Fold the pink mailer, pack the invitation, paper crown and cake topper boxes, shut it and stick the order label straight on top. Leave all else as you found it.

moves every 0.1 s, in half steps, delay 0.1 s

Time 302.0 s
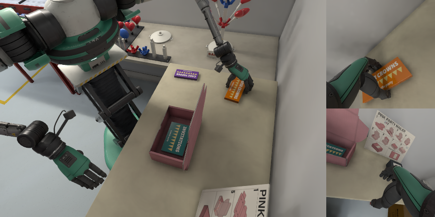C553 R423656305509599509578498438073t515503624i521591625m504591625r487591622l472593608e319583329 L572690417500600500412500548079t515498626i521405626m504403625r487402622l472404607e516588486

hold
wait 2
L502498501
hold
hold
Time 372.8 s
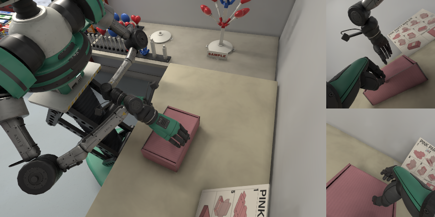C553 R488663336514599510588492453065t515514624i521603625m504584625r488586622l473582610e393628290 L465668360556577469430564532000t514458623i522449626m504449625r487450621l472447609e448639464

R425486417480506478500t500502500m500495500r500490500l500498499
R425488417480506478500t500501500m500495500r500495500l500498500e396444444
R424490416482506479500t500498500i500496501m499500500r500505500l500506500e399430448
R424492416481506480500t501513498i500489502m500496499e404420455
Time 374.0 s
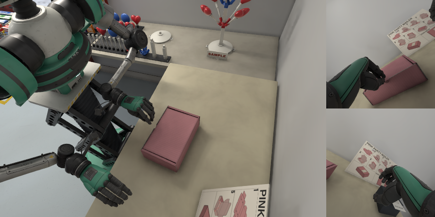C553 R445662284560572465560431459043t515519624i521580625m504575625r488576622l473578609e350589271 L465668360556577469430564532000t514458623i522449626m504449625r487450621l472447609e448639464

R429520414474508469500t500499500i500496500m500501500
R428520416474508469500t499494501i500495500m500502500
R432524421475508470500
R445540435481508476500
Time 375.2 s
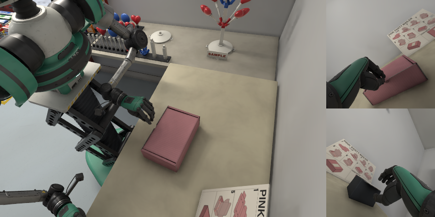C553 R427673259573542446534409475041t514519625i521575625m504575625r488575622l473578609e348601275 L465668360556577469430564532000t514458623i522449626m504449625r487450621l472447609e448639464

R531504478
R531504478
R531504478 Lt501496499
R527504481
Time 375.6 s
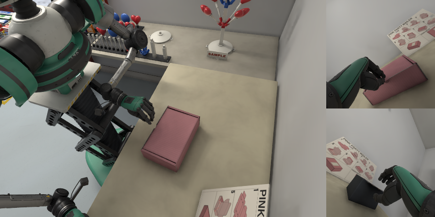C553 R433674255573542446534409475041t514519625i521575625m504575625r488575622l473578609e349604275 L465668359556577469430564532000t514458623i522449626m504449625r487450621l472447609e448639464

R517502486
hold
hold
hold
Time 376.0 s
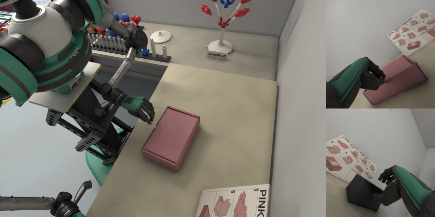C553 R435674253573542446534409475041t514519625i521575625m504575625r488575622l473578609e350604275 L465668359556577469430564532000t514458623i522449626m504449625r487450621l472447609e448639464

Rt501505500i500495500m500495500r500495500l500495500
hold
Rt500505500i500495500r500495500
Rt500505500i500495500m500495500r500495500l500495500
Rt500504500i500495500r500495500
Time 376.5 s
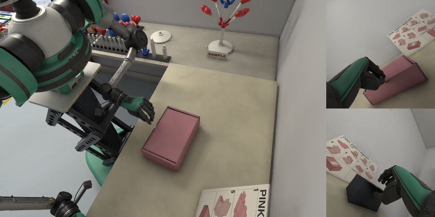C553 R435674253573542446534409475030t515524625i521569625m504570625r488569622l473572609e350604275 L465668359556577469430564532000t514458623i522449626m504449625r487450621l472447609e448639464

Rt500505500i500495500m500495500r500495500l500495500
Rt500505500i500495500m500495500r500495500l500495500
Rt500505500i500495500m500495500r500495500l500495500
Rt500505500i500495500m500495500r500495500l500495500
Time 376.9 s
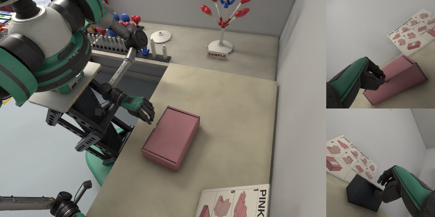C553 R435674253573542446534409475018t515530625i521562625m504563625r488563622l473566609e350604275 L465668359556577469430564532000t514458623i522449626m504449625r487450621l472447609e448639464

Rt500505500i500495500m500495500r500495500l500495500
Rt500505500i500495500m500495500r500495500l500495500
Rt500505500i500495500m500495500r500495500l500495500
Rt500505500i500495500m500495500r500495500l500495500
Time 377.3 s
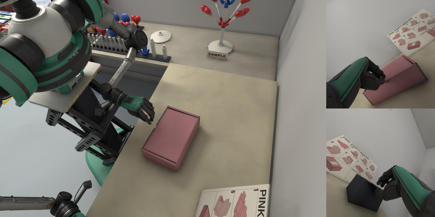C553 R435674253573542446534409475006t515536625i521556626m504557625r488557622l473559609e350604275 L465668359556577469430564532000t514458623i522449626m504449625r487450621l472447609e448639464

Rt500505500i500494500m500495500r500495500l500495500
Rt500505500m500495500r500496500l500495500
Rt500505498i500497498m500500499r500495500l500495500
Rt501513495i500494497m500498498l500496500
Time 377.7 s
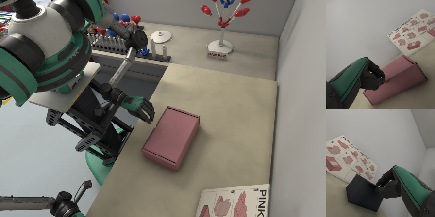C553 R435674253573542446534409475000t515538625i521553626m504554626r488552622l473553609e350604275 L465668360556577469430564532000t514458623i522449626m504449625r487450621l472447609e448639464

Rt502521491i499490495m500496497r500497498 L500500500
Rt502522491r501496498
Ri499489495m500495498l500499500
hold
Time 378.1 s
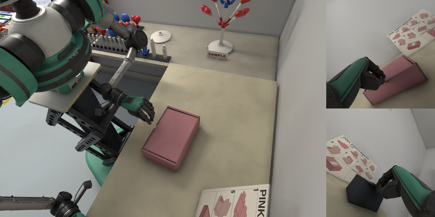C553 R435674253573542446534409476000t515541624i520552625m504553625r487552622l473551609e350604275 L465668360556577469430564532000t514458623i522449626m504449625r487450621l472447609e448639464

hold
R494492503 L513480493509506508500
R487482507 L523458488518514517500
R483472509 L531446485522520522500
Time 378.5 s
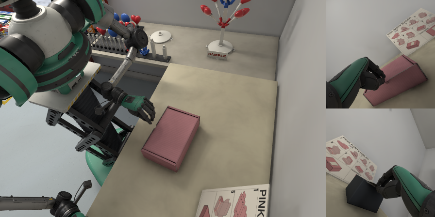C553 R434672253573542446534409476000t515542624i520553625m504552624r488550622l473550609e350603275 L467665358551581472428558538000t514458623i522449626m504449625r487450621l472447609e450637464

R487462507 L529452489520522521500
R493450505 L536460493520524518500
R496440507t502517493i500487495 L541470496518526517500
R505442519t502514495i500488496m501498499 L549480502514528515500e542442528
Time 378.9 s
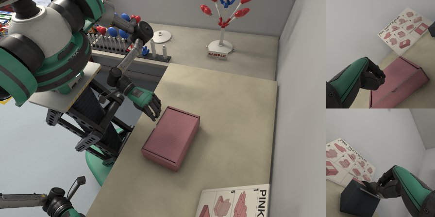C553 R432663255573542446534409475000t515543623i520554625m504552624r488549621l473550609e349593272 L473657357535591477430542557000t514458623i522449626m504449625r487450621l472447609e458629466

R516450537500502500500t501514494 L553490507512530516500
R530464561t501511495i499490496r500499500 L557498509510532515500
R542474581500502500500 L559500510508532514500
R548484594501502498500 L558502512508532514500
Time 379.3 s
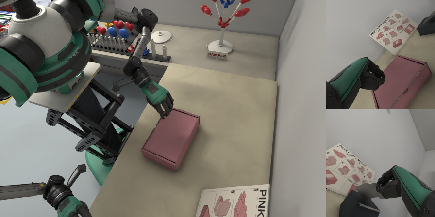C553 R437655266572543445534410475000t516542624i521552625m504552624r488549621l473550609e349591272 L484656358521595478441530575000t514458623i522449626m504449625r487450621l472447609e465617473

R551486597501504498500m500499499 L560502511510532515500
R551488597i499492497e514572515 L559502510510532515500
R551488597500502500500 L560502508508532514500
R551488597500502500500t501514495i499490496m500498500 L560502511508532514500
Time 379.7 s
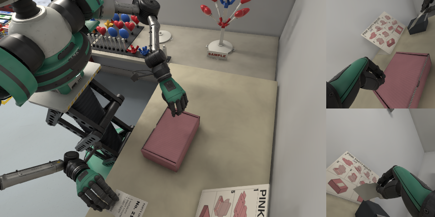C553 R447652285571542444533409474000t516542623i521553626m504552624r488548621l473550609e352605275 L496657361507598482457519588000t514458623i522449626m504449625r487450621l472447609e469606475

R550490599500502500500t500512496i499491496 L557502509508530514500
R550492599500502500500t501513495i499490496 L536498506504520509500t501497499e516472484
R552494600500502500500t501515494i499489495m500498498r500498499
R552496600500502500500t501517493i500488495m500497498
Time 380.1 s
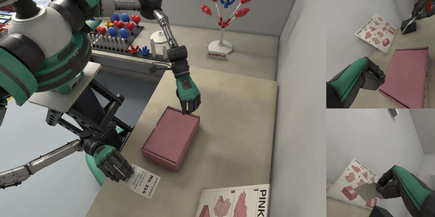C553 R458651306569542442533409473000t516542624i520553625m504552625r488548621l473550609e358624284 L503657362498599485469514594000t514458623i522449626m504449625r487450621l472447609e473600472

R550496599500502500500t502518492e556580564
R550498599i499487495e561572567 L498500499
R553500598500502500500e562564574
R553502598t500511496i499490496m500498500e562558581
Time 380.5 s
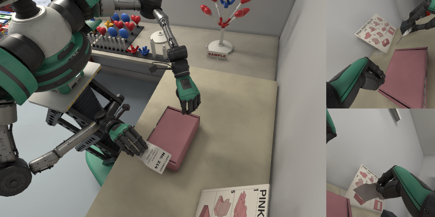C553 R468651326568542440532409473000t516543623i520553626m504552624r488548621l473550609e370640298 L503658362498599485469514594000t514458623i522449626m504449625r487450621l472447609e473601472

R553498598500502500500t501513495i500489495m500498499e565548585
R550500599502502501500t501515494i500488495m500497499e564540586
R547498593t501518492i498487494m500497498e560528584
R530500561
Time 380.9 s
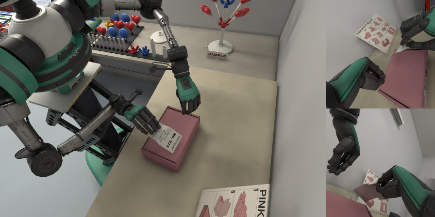C553 R478650346567542439532409472000t516542624i522552625m504552624r488548621l473550609e383648316 L503657362498599485469514594000t514458623i522449626m504449625r487450621l472447609e473601472

R511500525500500500500
Rt502517493r500498499
hold
hold
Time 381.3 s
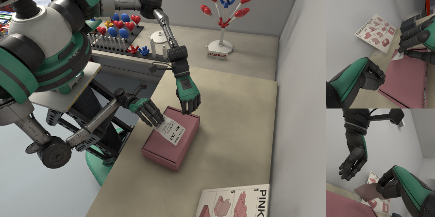C553 R479650349567542439531409472000t515542623i519553625m504552624r487548621l473550609e385649319 L503657362498599485469514594000t514458623i522449626m504449625r487450621l472447609e473601472

hold
R504512505487496507500
R508524511475490511500
R508532514469488515500
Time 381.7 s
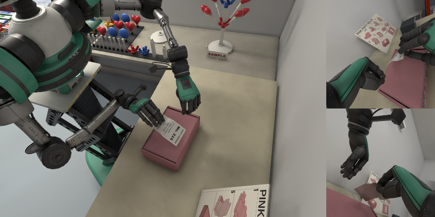C553 R480652350567540438536409480000t515542623i519553625m504552624r487548621l473550609e385648318 L503658362498599485469514594000t514458623i522449626m504449625r487450621l472447609e473601472

R508528514471490516500
R507518508481494510500
R503506504491496504500
hold
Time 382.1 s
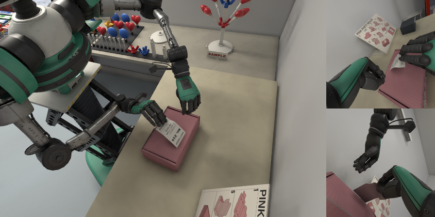C553 R481656352568535435543410496000t515542623i519553625m504552624r487548621l473550609e385648317 L503658362498599485469514594000t514458623i522449626m504449625r487450621l472447609e473601472

hold
hold
R501508498
R501516498
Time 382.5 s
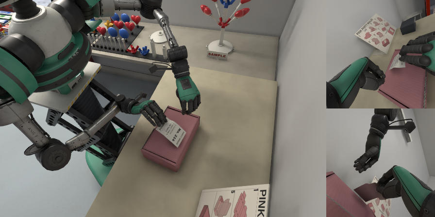C553 R481657351568535436543410496000t515542623i519553625m504552624r487548621l473550609e385648317 L503658362498599485469514594000t514458623i522449626m504449625r487450621l472447609e473601472

R493524501
R484526505500498500500
R478530506
R481532505500498500500
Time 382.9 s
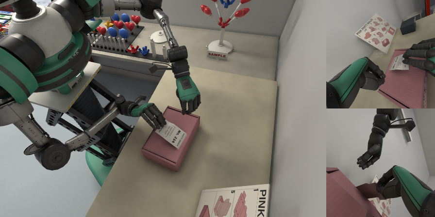C553 R479662352569535436543410496000t515542623i519553625m504552624r487548621l473550609e384648317 L503658362498599485469514594000t514458623i522449626m504449625r487450621l472447609e473601472

R484536505
R487534502500498500500
R490522501
hold
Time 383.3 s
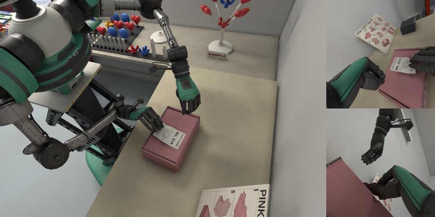C553 R476668353569535437542410497000t515542623i519553625m504552624r487548621l473550609e382649318 L503658362498599485469514594000t514458623i522449626m504449625r487450621l472447609e473601472

hold
hold
L489512466
L477526434
